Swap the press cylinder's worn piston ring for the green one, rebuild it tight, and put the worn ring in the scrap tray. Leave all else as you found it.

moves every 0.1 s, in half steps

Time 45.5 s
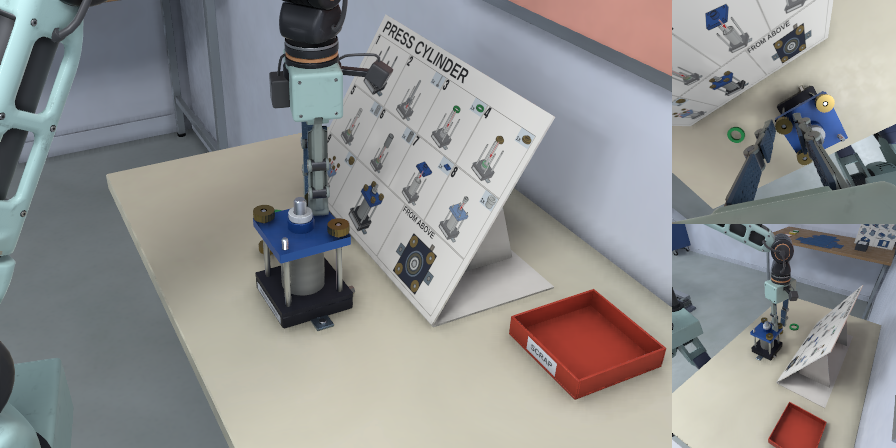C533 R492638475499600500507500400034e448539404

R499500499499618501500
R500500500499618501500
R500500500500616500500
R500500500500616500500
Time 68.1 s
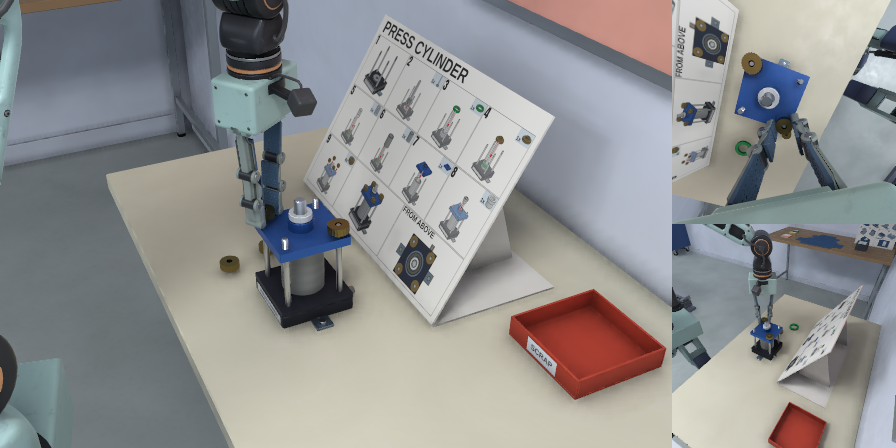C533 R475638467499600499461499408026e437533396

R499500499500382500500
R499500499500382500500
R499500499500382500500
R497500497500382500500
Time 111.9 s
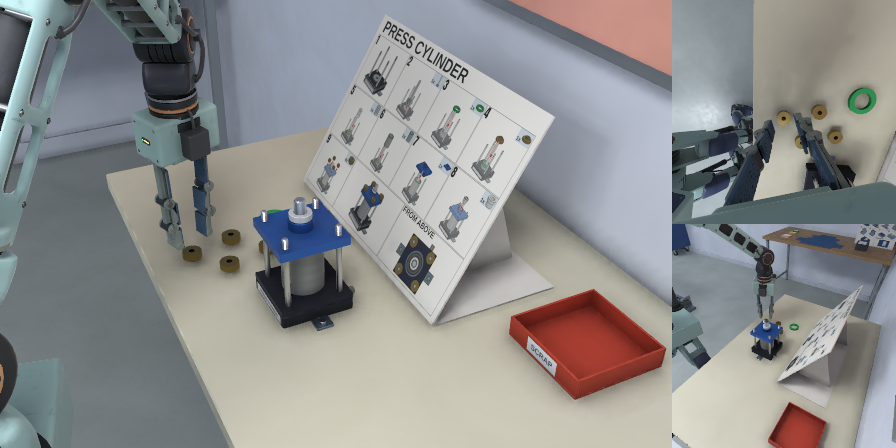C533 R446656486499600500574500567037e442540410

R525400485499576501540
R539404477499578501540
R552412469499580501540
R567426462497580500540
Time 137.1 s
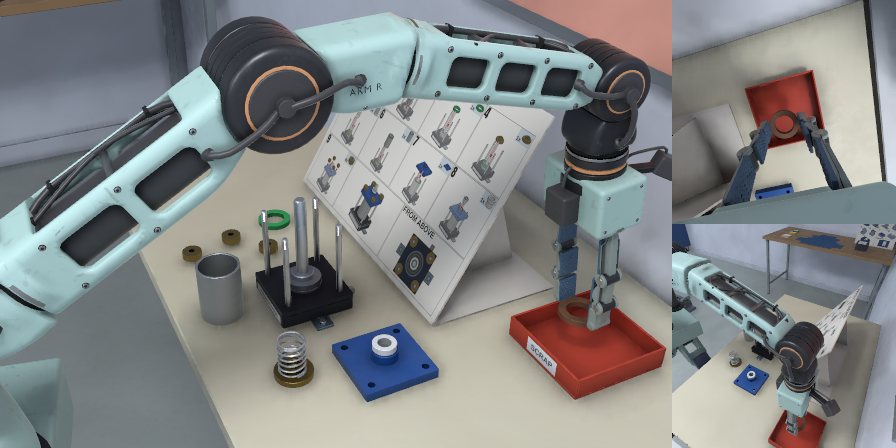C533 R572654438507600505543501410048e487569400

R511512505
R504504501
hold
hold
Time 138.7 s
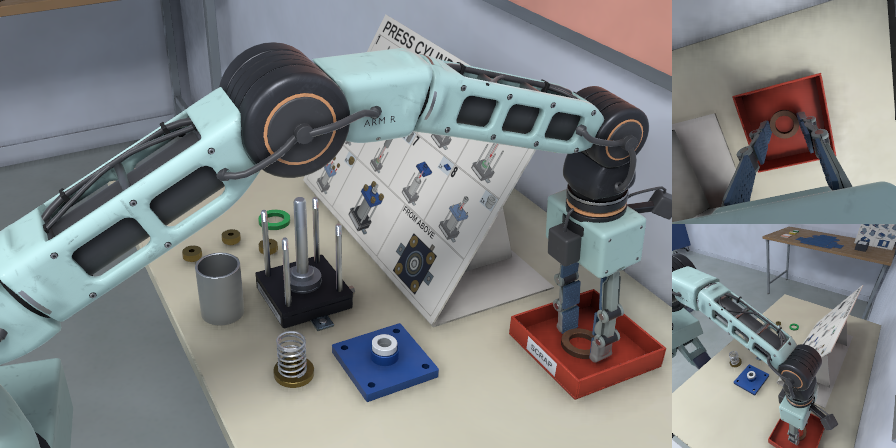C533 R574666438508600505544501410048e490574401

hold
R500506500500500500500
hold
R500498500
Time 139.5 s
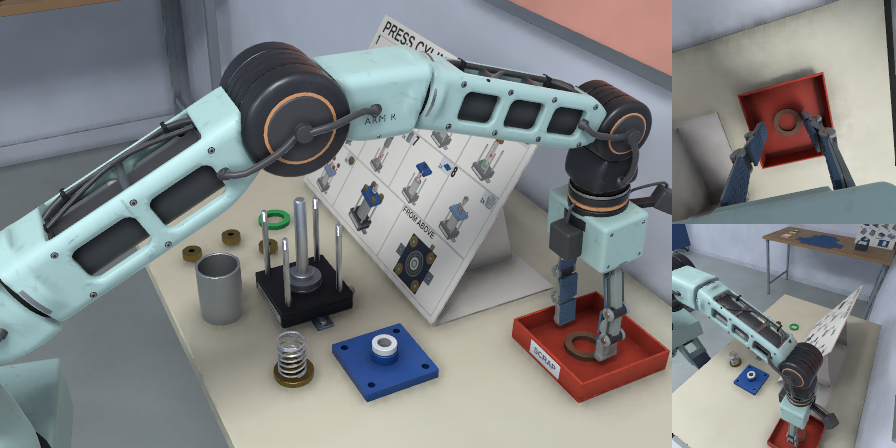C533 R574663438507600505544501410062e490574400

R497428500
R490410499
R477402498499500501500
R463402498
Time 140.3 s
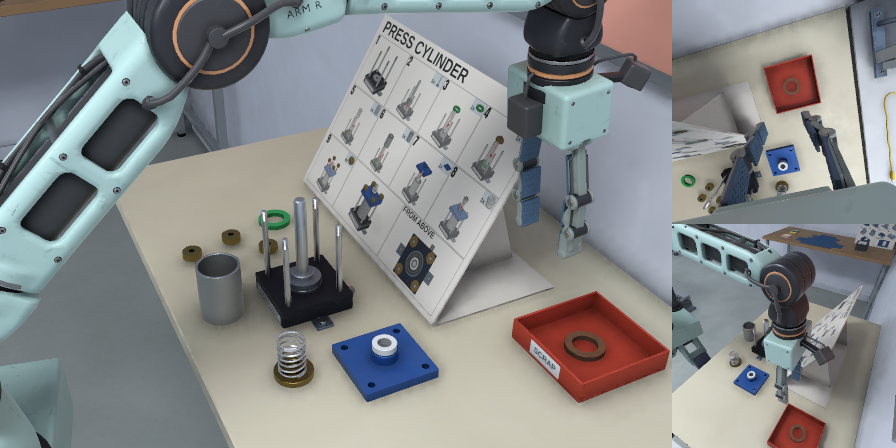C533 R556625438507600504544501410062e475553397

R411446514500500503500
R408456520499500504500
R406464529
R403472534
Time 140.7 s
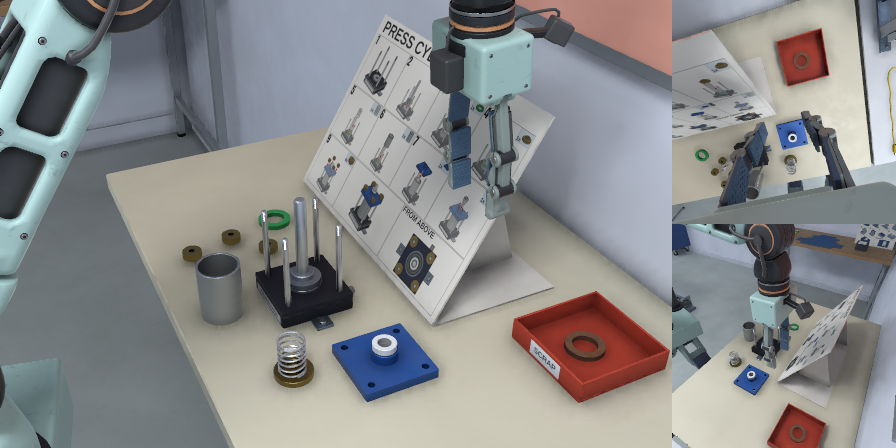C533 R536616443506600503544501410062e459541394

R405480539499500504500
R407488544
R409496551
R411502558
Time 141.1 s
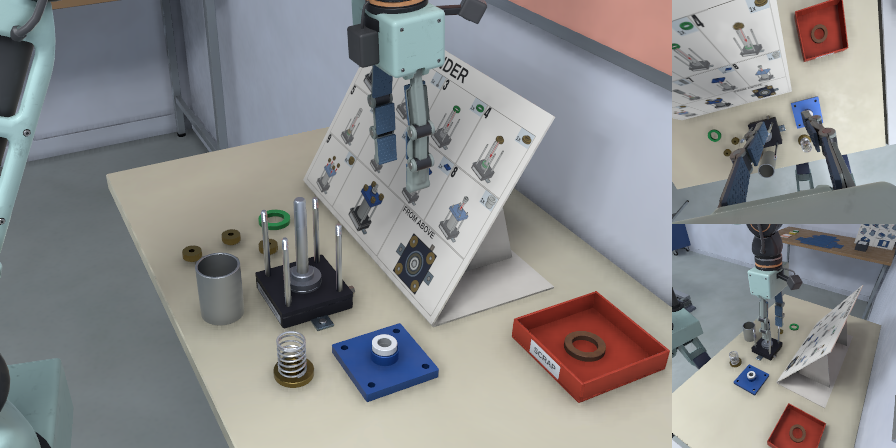C533 R515614453505600503544500410062e447535393

R416508561499500504500
R419516567
R425522569
R429526573499500501500
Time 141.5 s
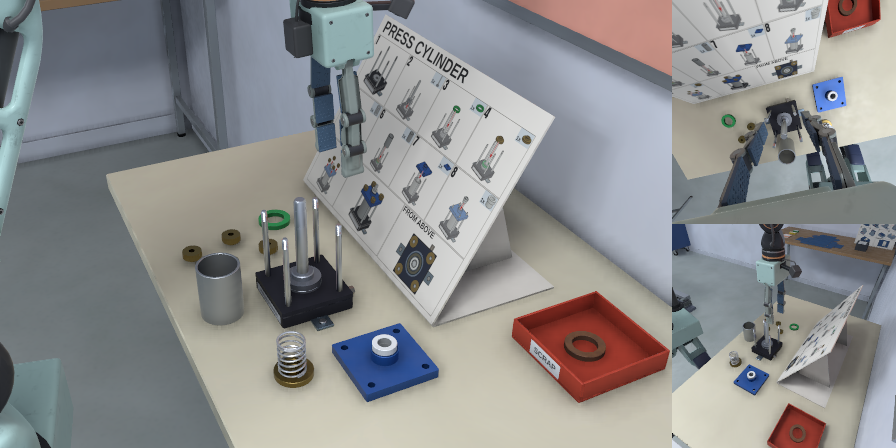C533 R498617467503600501544500410062e442534396

R436530575
R438538579500500503500
R443542579500500503500
R451548580
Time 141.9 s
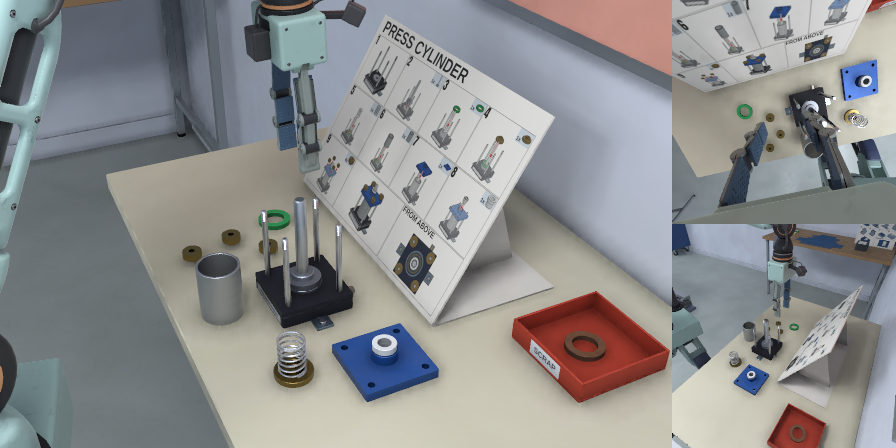C533 R485626484502600500544499410062e443538406

R456554580
R460560579500500503500
R466566576
R473574568
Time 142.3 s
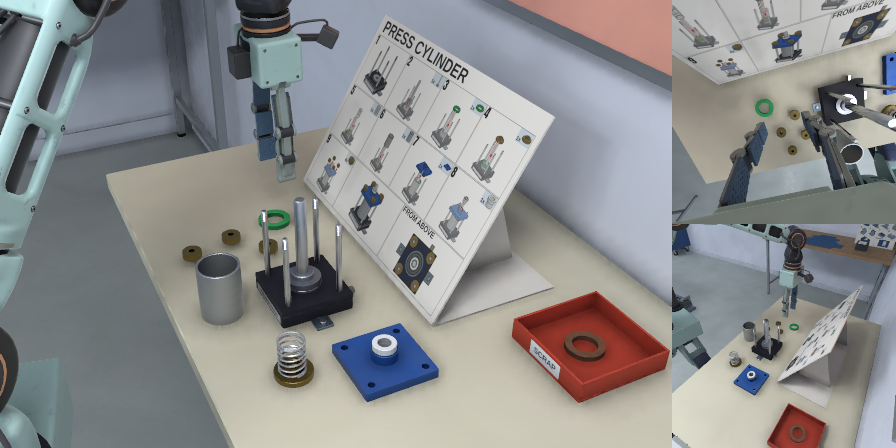C533 R476640501501600499544499410062e445547419

R479580563
R488580550501498501504
R492578534
R498564520501500501500
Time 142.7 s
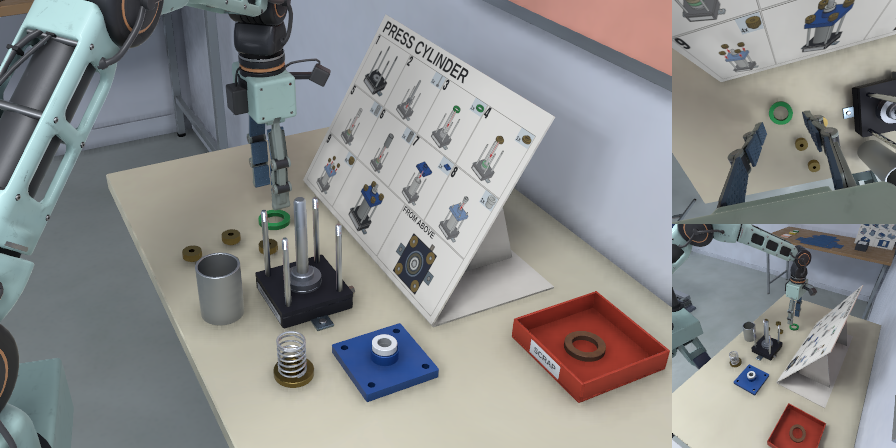C533 R473657510500600499544499410066e447558431

R499544510
R500526503
R500512500
hold
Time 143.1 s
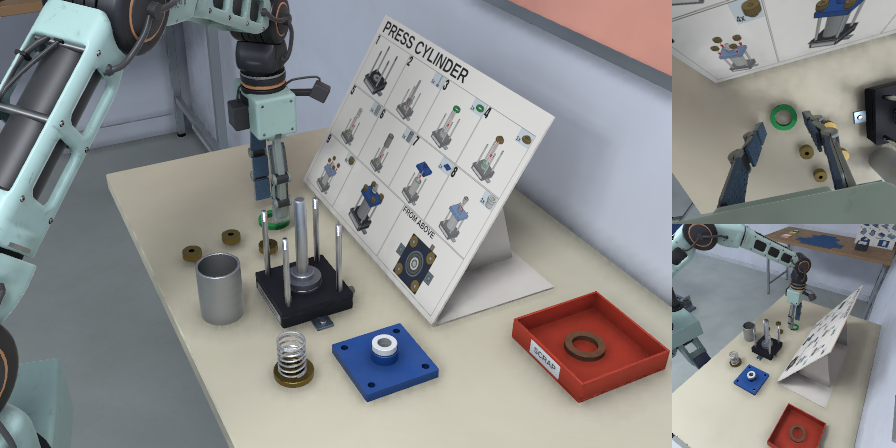C533 R473662511499600499544500410066e448561433

hold
hold
R501510501
R504520501
R504516501
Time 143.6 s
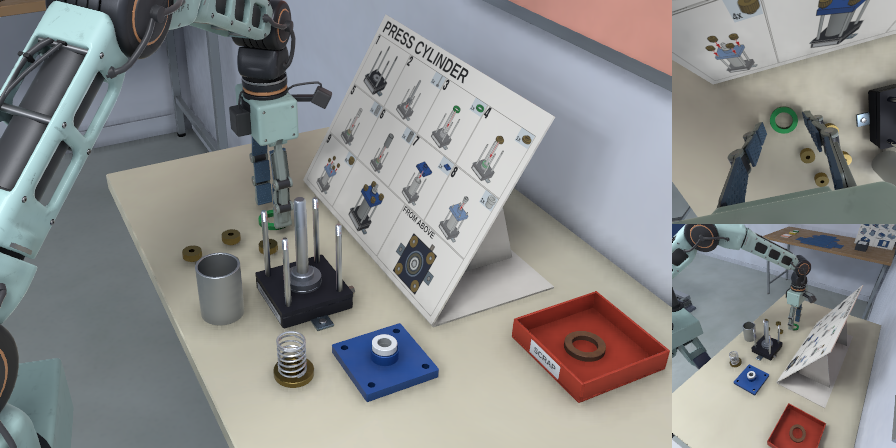C533 R473665511499600499544500410066e448562434

R501506501
R500508500
R500514500
hold
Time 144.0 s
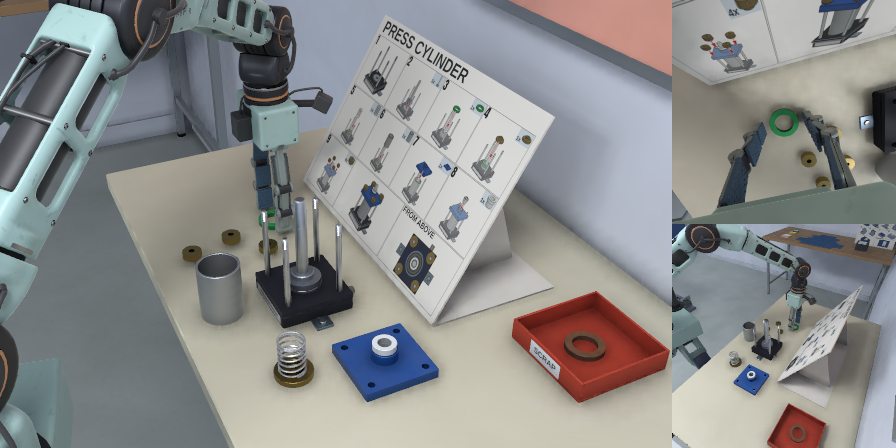C533 R474667511499600499544500410066e448562434

hold
R499500499500500500460
R500500500500500500460
R500500500500500500460
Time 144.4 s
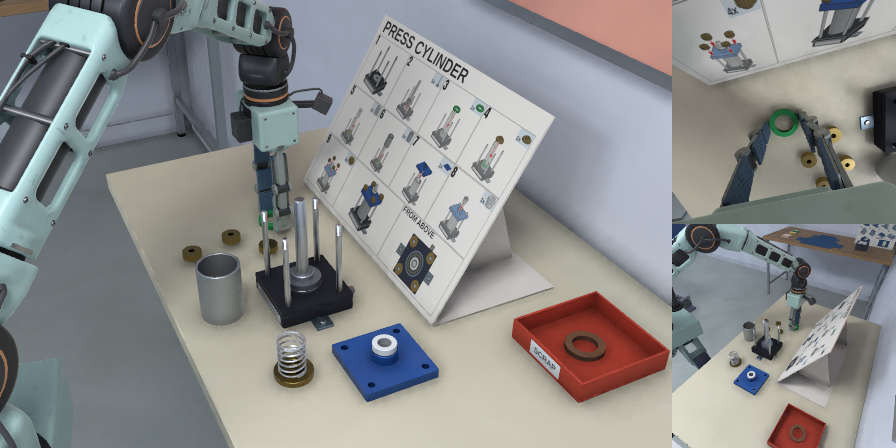C533 R474667511499600499544500410049e448562434

R500500500500500500460
R500500500500500500490
R500500500500500500490
R500498500500500500490
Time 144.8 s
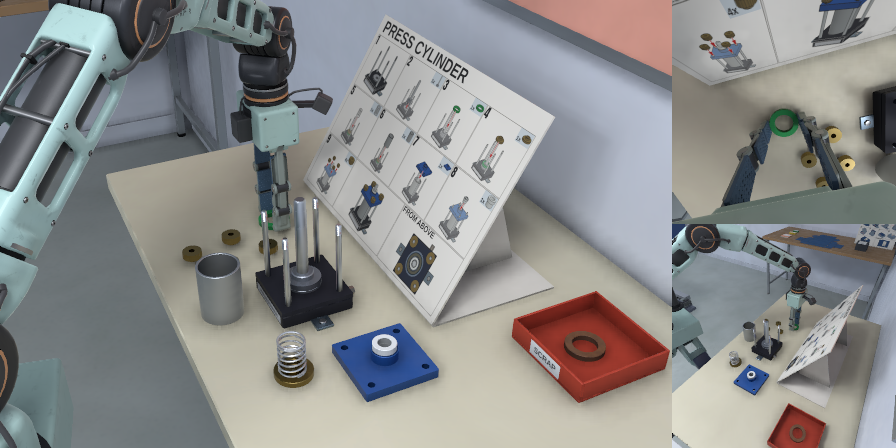C533 R473667511499600499544500410048e448562434

R500486500
R499468499
R501444493
R505424483
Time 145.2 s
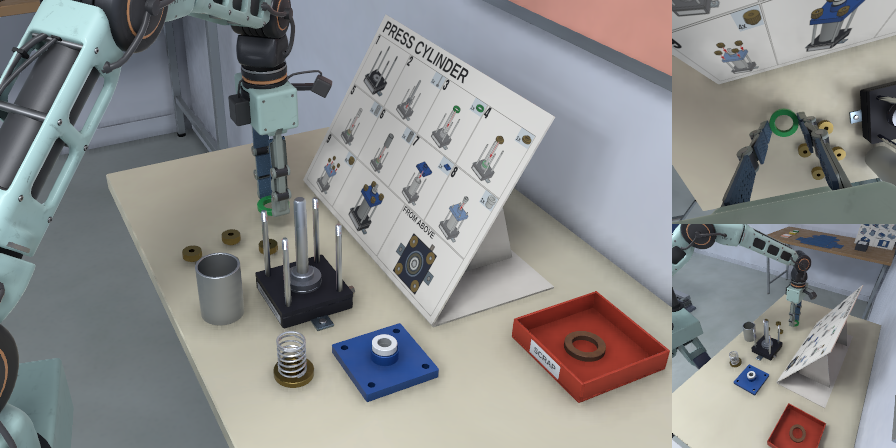C533 R474658510500600500544500410048e448559432

R509416467
R513414454
R516420443
R517424436
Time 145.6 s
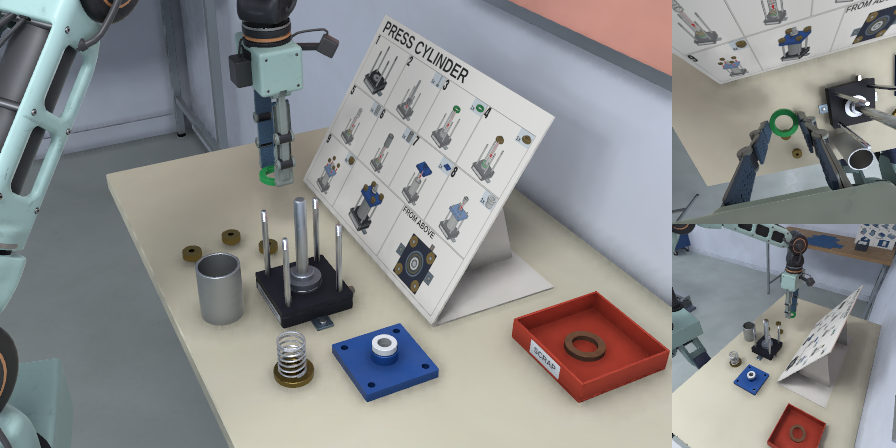C533 R477639500500600500544500410048e446549422

R520432427499502501500
R521440423
R523448419
R522454413
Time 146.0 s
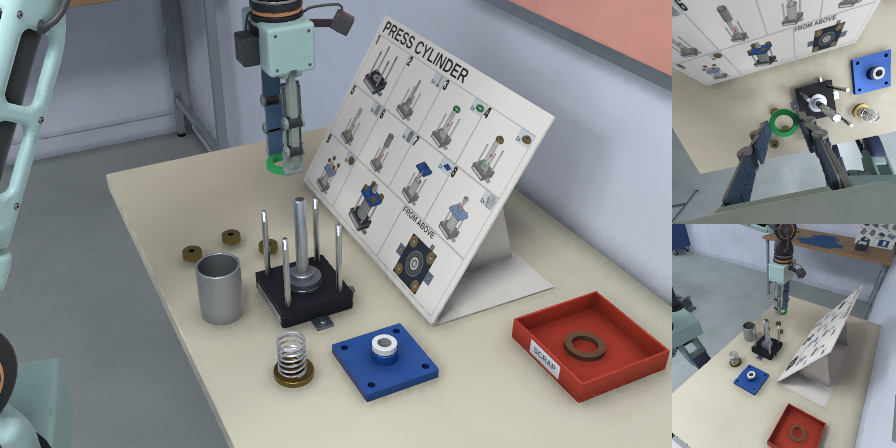C533 R482626483499600500544501410048e443539407

R524464412
R524472412
R520492427
R515508447
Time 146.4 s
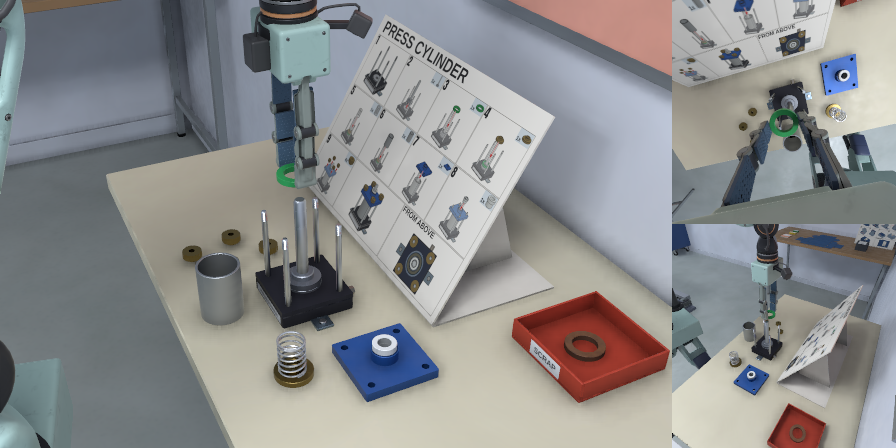C533 R487622465499600500544501410048e439533395

R508520472
R503522489
R500516500
hold
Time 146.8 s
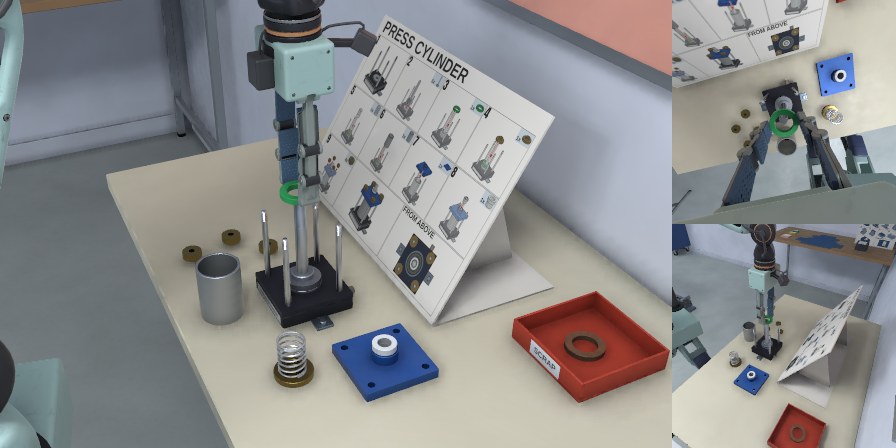C533 R487626463499600499544500410048e439532394

R500500500
hold
R500502500
R500516500
R501534501
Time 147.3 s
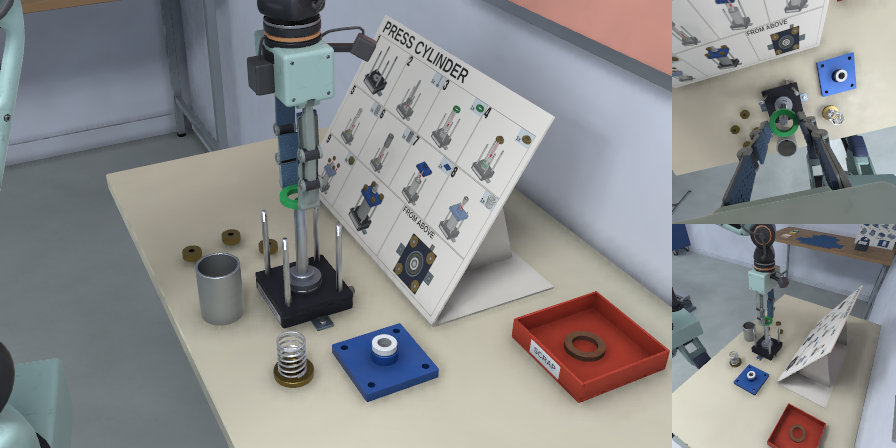C533 R487628463499600500544500410048e439533394

R501562501
R500584500500500503500
R500594503
R501590501
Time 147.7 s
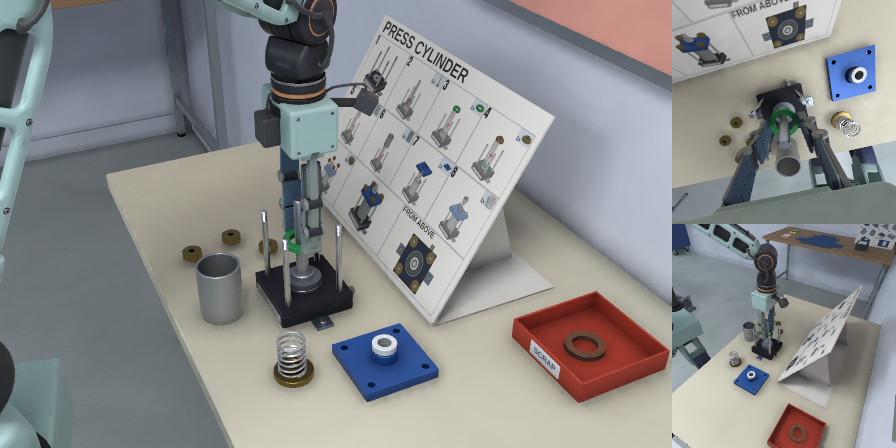C533 R487647463497600499544500410048e443536399

R500572500
R499550499
R499532499
R500520500
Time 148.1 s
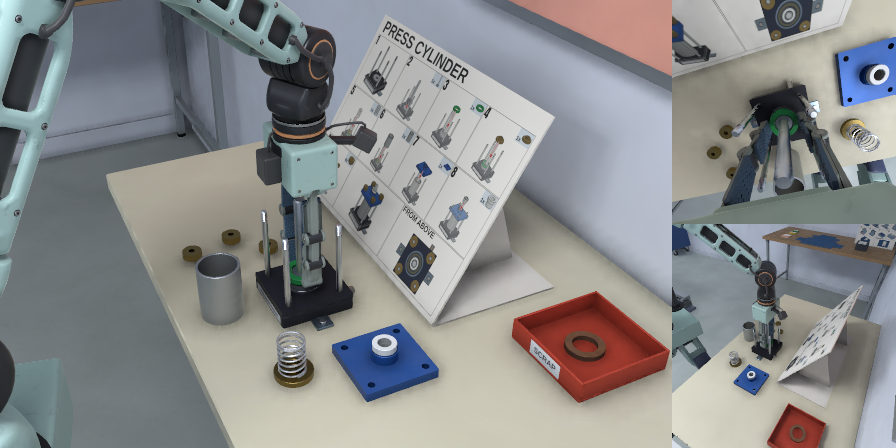C533 R487657463498600500544501410048e447538402

hold
R500506500
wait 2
R500506500500498500514
hold
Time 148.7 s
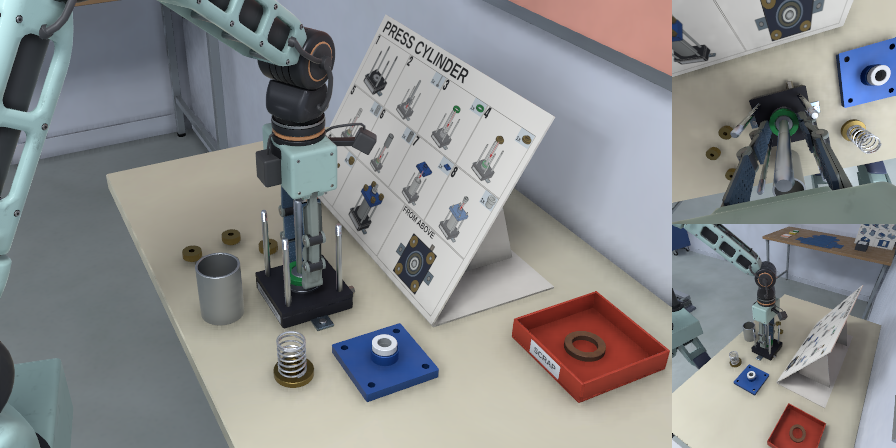C533 R487657463498600499544500410052e447538403

R500504500500500500500
hold
hold
R500500500
R500492500
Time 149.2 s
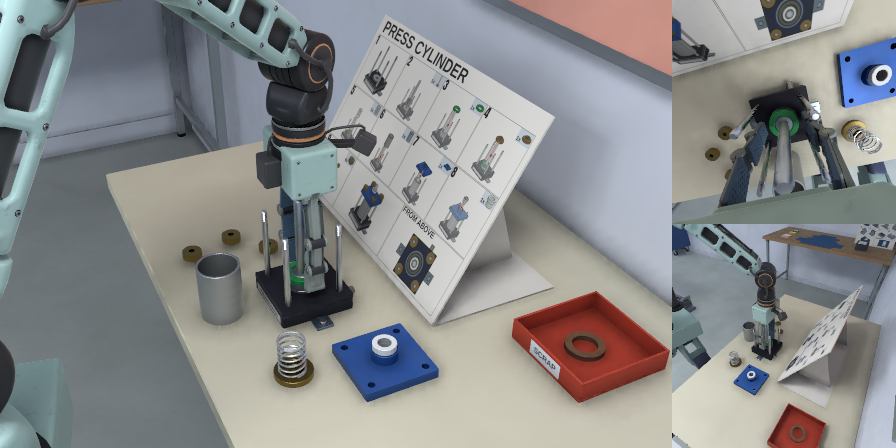C533 R487658463498600499544500410062e447538403

R500478500
R500456500
R500432500
R500412500
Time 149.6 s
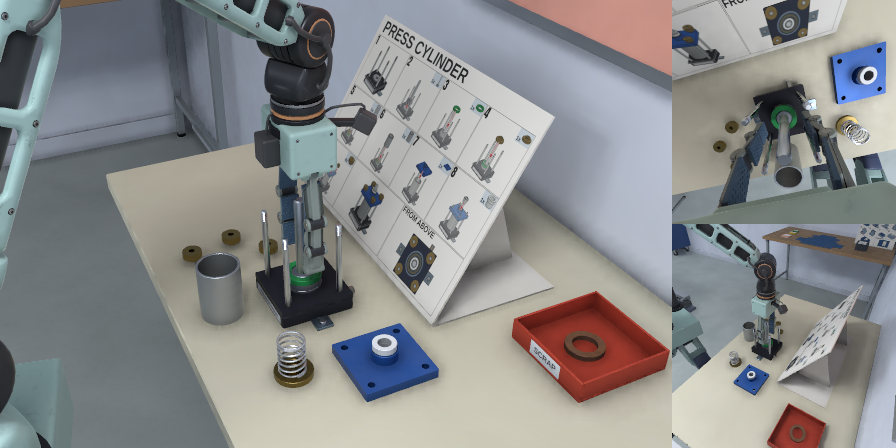C533 R487648463498600500544500410062e444536400

R500404500
R501408496
R500422489
R498438473
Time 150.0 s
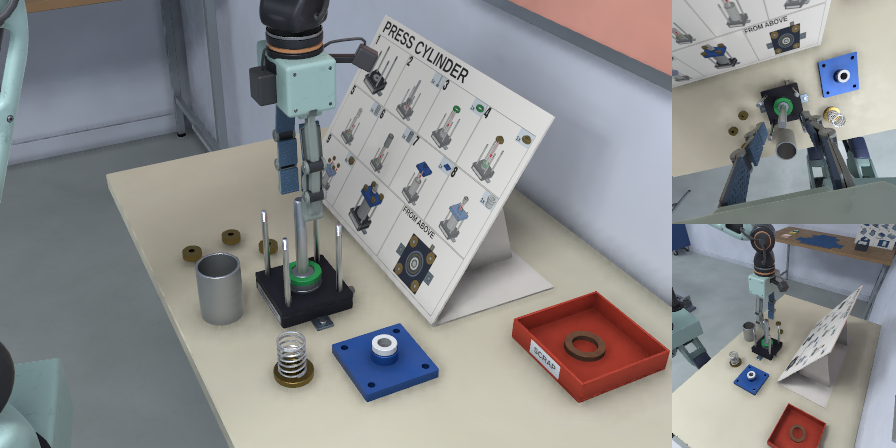C533 R487629462498600500544500410062e439533394

R498454451
R497478425
R497502408
R495524407
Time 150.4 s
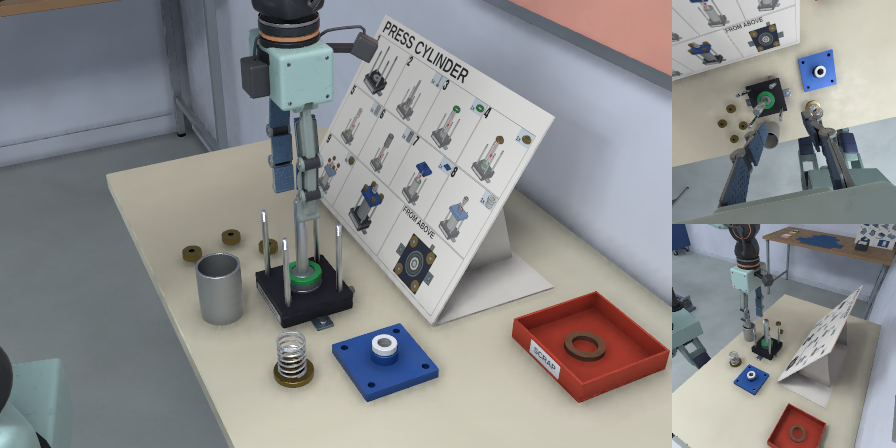C533 R487623450499600500544501410062e432529384

R496544412500500500500
R497562425
R497576436
R498578453497500500504
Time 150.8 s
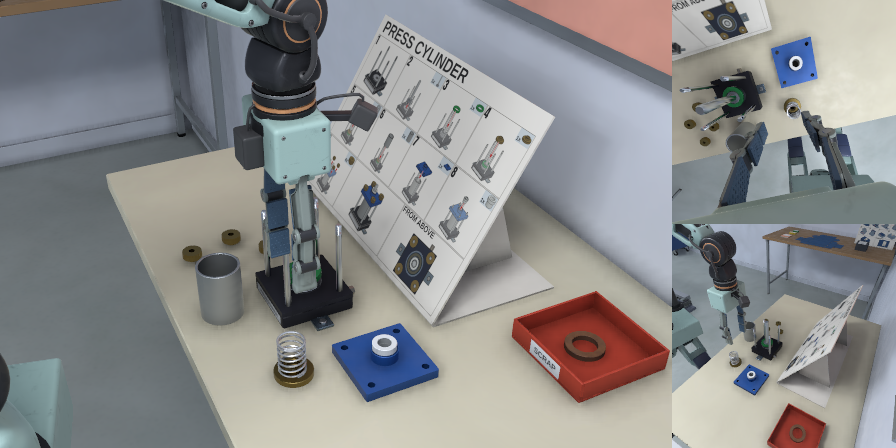C533 R486636430498600500544501410062e427527378

R499572472499500499500
R500558486
R500542494
R499526499
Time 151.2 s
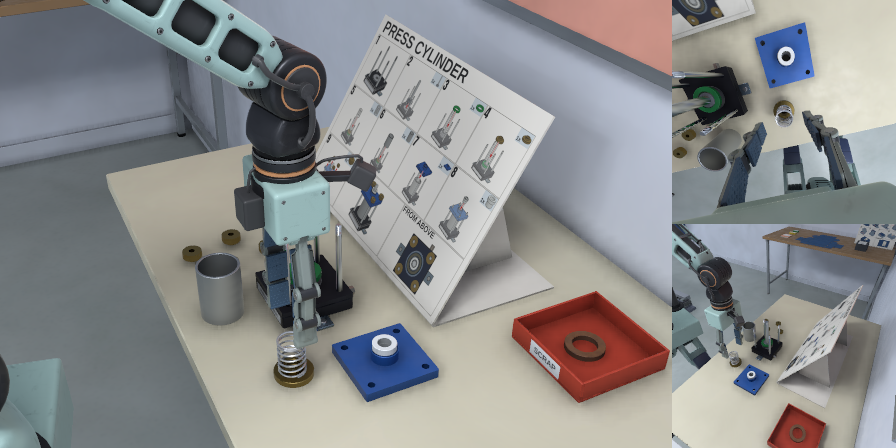C533 R486649426499600500544501410066e431528380

hold
hold
hold
R500514500
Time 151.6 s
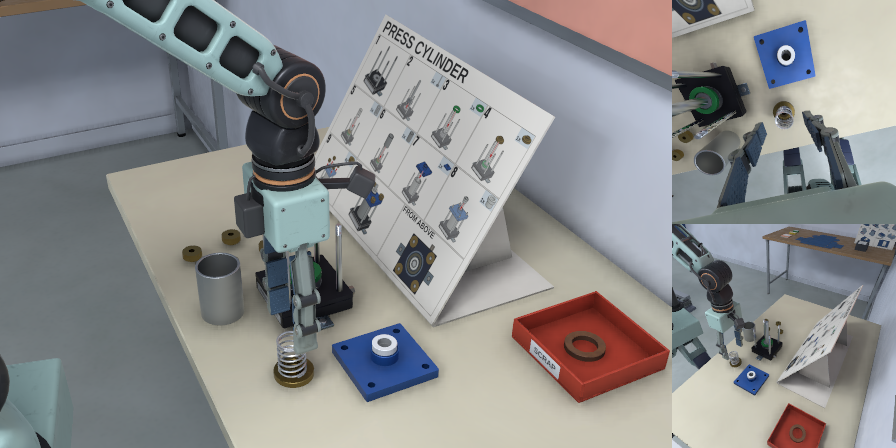C533 R486650426499600500544500410066e432528381

R501530501
R501548501
R500556500
R500550500
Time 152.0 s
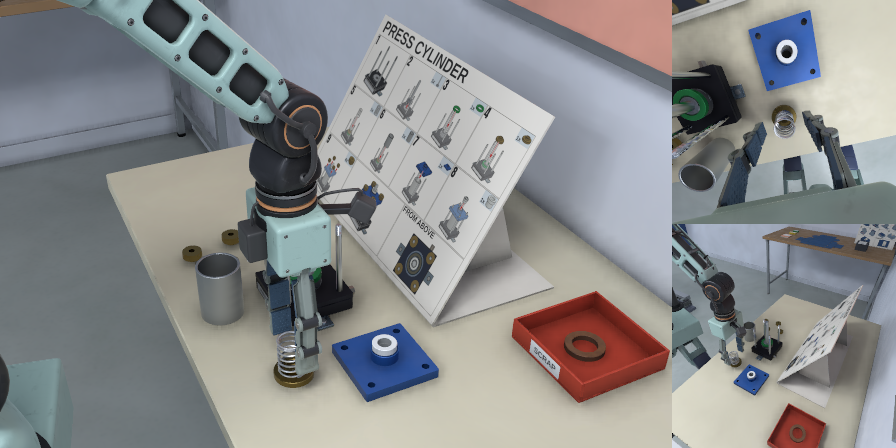C533 R486660426499600500544500410066e437530385

R500536500
R500524500
R500518500
hold
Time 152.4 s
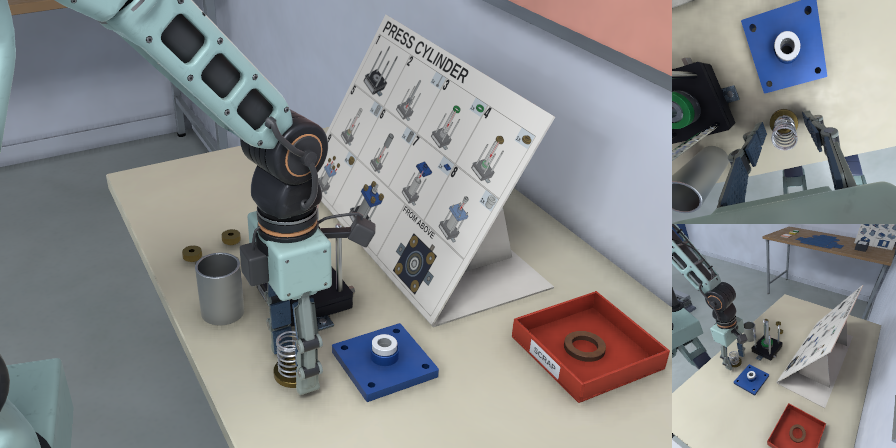C533 R486666426499600500544501410066e441531387

hold
hold
R500500500500500500460
R500500500500500500460
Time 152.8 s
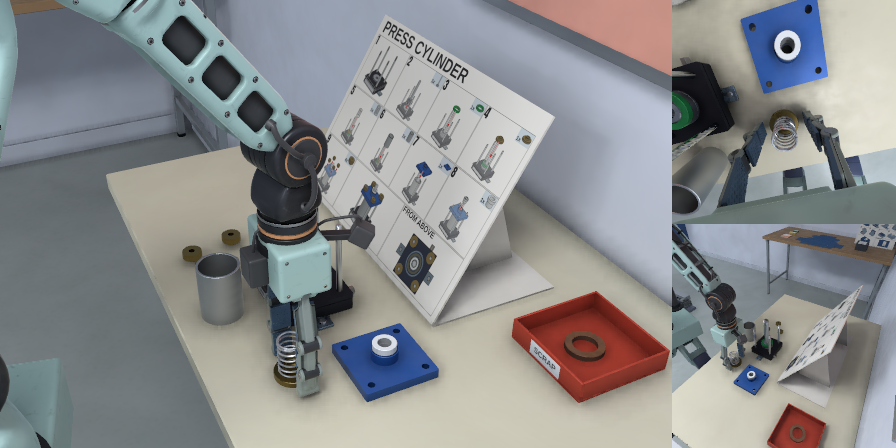C533 R486666426499600500544501410066e441532387

R500500500500500500460
R500500500500500500460
R500500500500500500460
R500500500500500500490
